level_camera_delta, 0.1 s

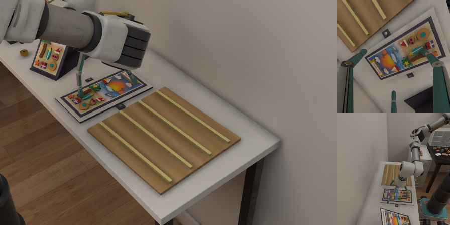R -193 880 1203, 17 97 14, -93 11 36, 175, tips 0 -96 200, 83 49 200, -83 48 200. Base. Camera 925, 0 65 76, 100 0 0

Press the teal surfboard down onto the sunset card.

R507494501i500500500m500500500 B500500500
